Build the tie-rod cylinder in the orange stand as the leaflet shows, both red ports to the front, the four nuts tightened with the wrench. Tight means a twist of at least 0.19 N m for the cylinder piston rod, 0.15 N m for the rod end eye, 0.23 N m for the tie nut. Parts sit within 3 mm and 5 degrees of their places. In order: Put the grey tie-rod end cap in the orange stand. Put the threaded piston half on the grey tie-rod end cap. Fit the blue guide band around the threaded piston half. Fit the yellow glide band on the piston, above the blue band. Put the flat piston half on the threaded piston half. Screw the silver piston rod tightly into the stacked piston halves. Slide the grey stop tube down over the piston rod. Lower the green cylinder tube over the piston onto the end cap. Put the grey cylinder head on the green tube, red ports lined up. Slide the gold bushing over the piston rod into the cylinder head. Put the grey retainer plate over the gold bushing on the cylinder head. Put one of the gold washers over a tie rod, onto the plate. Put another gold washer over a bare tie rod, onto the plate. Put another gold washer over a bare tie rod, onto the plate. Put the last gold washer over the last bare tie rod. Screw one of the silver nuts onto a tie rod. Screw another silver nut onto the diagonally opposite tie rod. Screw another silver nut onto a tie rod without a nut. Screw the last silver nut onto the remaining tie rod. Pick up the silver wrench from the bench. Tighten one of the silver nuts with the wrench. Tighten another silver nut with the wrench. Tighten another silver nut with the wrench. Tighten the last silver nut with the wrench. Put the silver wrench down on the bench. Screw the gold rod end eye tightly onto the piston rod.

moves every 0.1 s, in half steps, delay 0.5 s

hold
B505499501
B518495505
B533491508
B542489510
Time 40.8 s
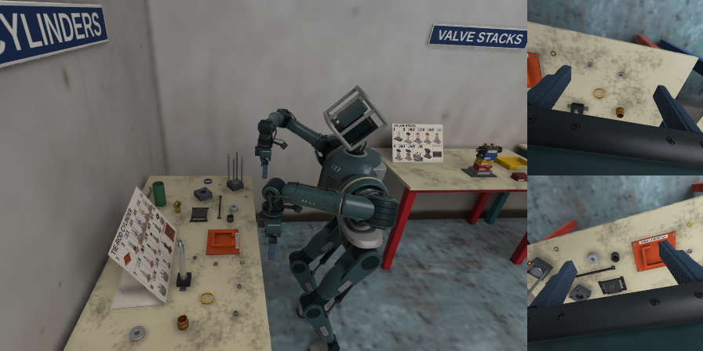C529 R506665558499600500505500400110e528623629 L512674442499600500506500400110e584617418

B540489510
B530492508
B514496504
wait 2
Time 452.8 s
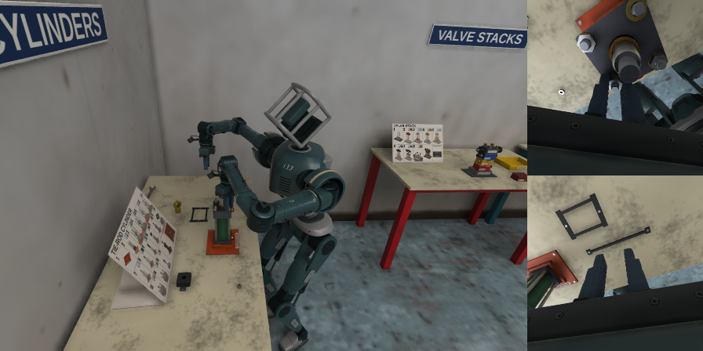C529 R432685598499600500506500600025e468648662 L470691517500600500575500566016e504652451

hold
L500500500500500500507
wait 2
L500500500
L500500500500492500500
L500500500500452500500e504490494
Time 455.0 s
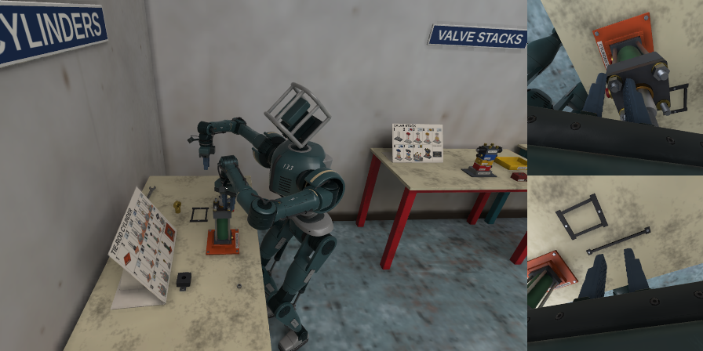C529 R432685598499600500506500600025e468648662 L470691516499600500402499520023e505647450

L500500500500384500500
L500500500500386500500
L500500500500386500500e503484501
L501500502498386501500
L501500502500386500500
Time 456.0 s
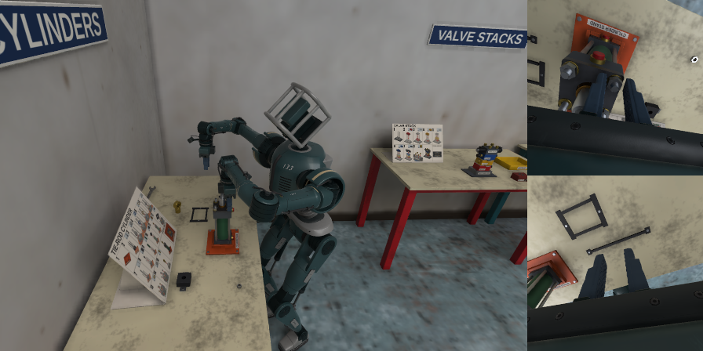C529 R432685598499600500506500600025e468648662 L470691517500600499530499404023e505640451

hold
hold
L500500500500500500497
L500500500500500500496
hold
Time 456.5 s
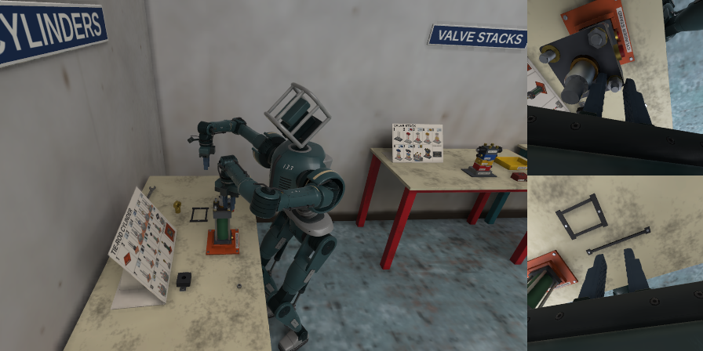C529 R432685598499600500506500600025e468649662 L470691517500600500591500459023e506636451

L500500500500500500497
hold
L500500500500500500497
hold
hold
L500500500500528500496
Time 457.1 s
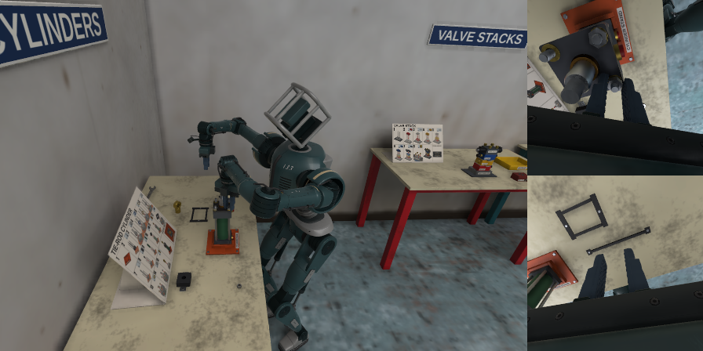C529 R432685598499600500506500600025e468648662 L470691517500600500591500459017e506636451

L500500500500574500509
L500500500500606500500e497512499
L500500500500614500500
L499500498502616499500
L499500498502618499500
L499500498500616500500e499510498
L499500498500616500500
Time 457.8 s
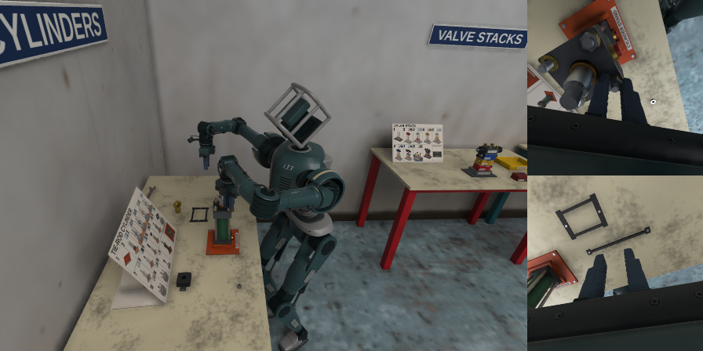C529 R432685598499600500506500600025e468649662 L470691517500600500577500437016e506638451

L499500498500618500500
L499500498500618500500
L499500498500616500500e499510498
L499500498500616500500
L499500498500616500500
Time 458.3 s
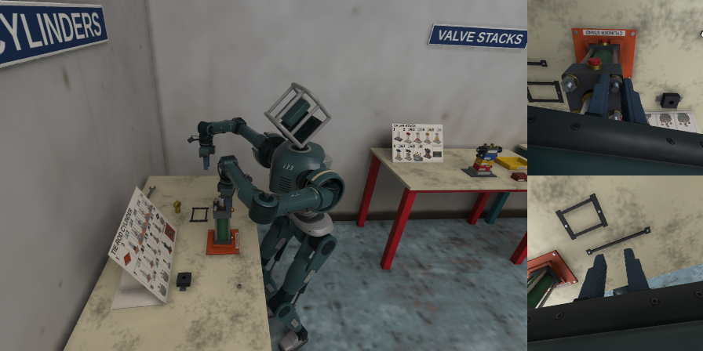C529 R432685598499600500506500600025e468649662 L470691517500600500468500405017e505643451

L499500498502616499500e501508497
L498500501502618499500
L498500501500618500500
L498500501500616500500
L498500501500616500500e501504497
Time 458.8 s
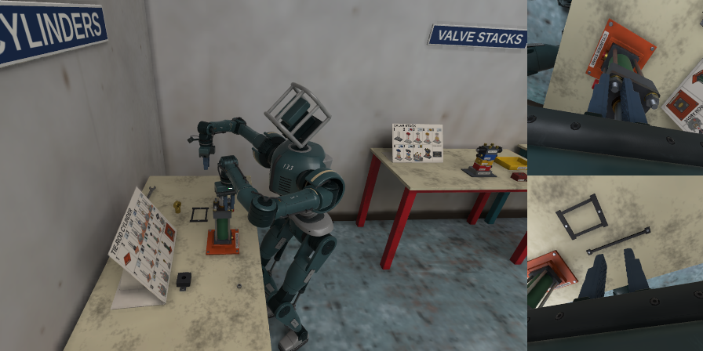C529 R432685598499600500506500600025e468648662 L470691516500600499401500487017e504647451

L500500500501590502500
L500500500500544500509
hold
L500500500500502500500
hold
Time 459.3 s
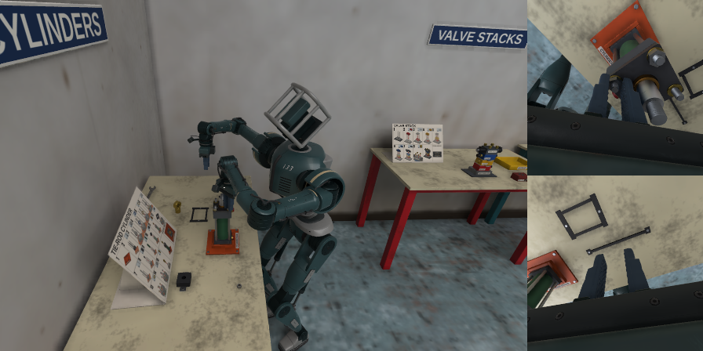C529 R432685598499600500506500600025e468649662 L470691516500600500435500576017e504649451

hold
hold
L500500500500500500510
L500500500500500500506
hold
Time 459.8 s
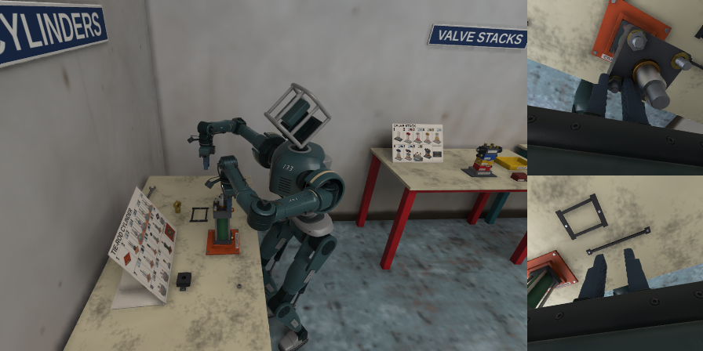C529 R432685598499600500506500600025e468649662 L469691517499600500471500596018e504649451

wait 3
L501472497500498500500e502480499
L504450488500490500500e512448493
L511460459500468500500e531456470
L520482429500448500500e549482447
L527504409500438500500e565500432
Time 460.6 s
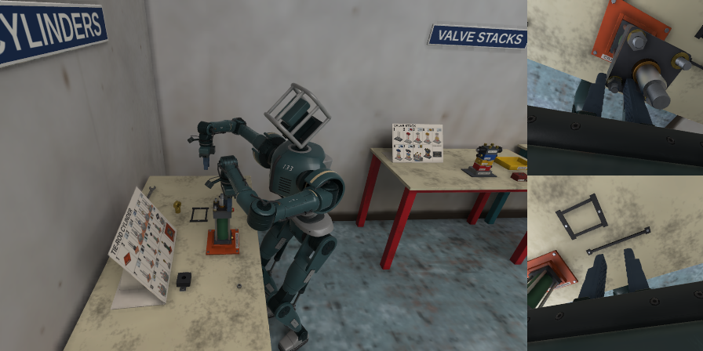C529 R432685598499600500506500600025e468649662 L470691517499600500471500596024e504649451

L529524403500432500500e573512430
L526542407499430498500
L524556412499430498500
L523566421499430498500
L523572425500432500500
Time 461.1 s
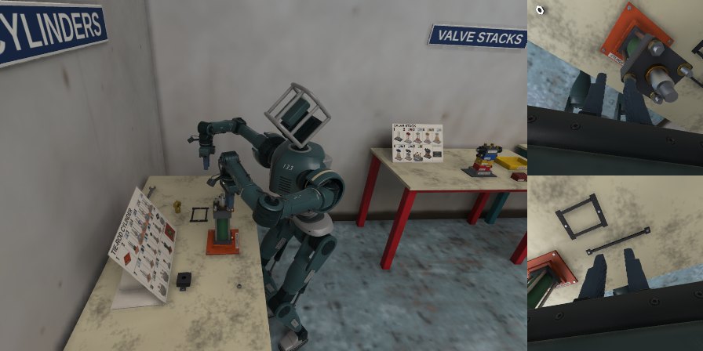C529 R432685598499600500506500600025e468649662 L472683508499600500451500587024e511641444

L521580431500432500500
L519584436500430500500
L518586438499430498500
L516588441499432498500
L516588445498432501500
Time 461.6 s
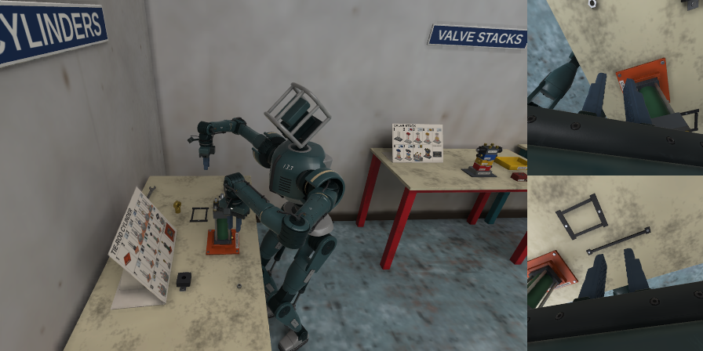C529 R432685598499600500506500600025e468648662 L480697481500600500405500532024e534650426

L515586453498436501500
L509574470498456501500
L504556488500476500500
L500530496
hold
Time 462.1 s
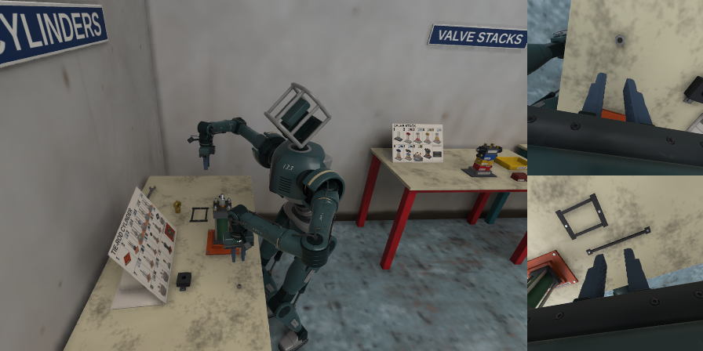C529 R432685598499600500506500600025e468648662 L484719465500600500404501473024e546659422

L500500500
hold
L500500500498500501508
L498508501498504501500
L496518502500510500500
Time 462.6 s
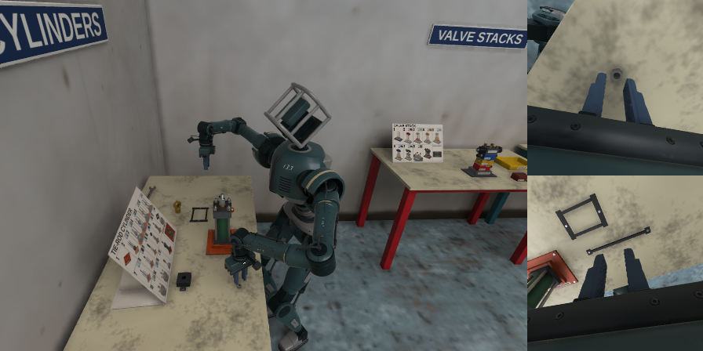C529 R432685598499600500506500600025e468648662 L487736458500600500420500440024e551667422

L498524501500510500500
L498526501500508500500
L498526501500506500500
L500526500
L500516500
hold
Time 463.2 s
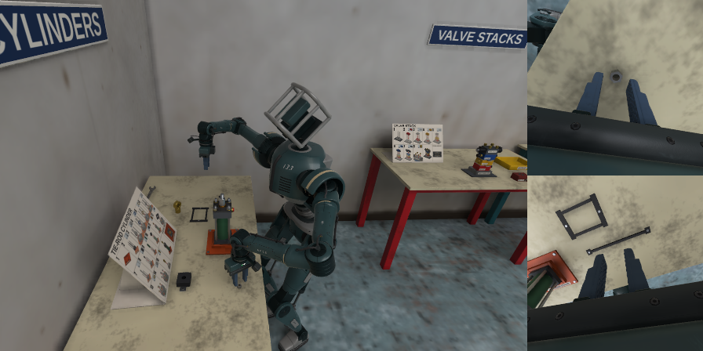C529 R432685598499600500506500600025e468648662 L486739458500600499417500444032e550668422

hold
L500502500500500500497
hold
hold
L500502500502500499497
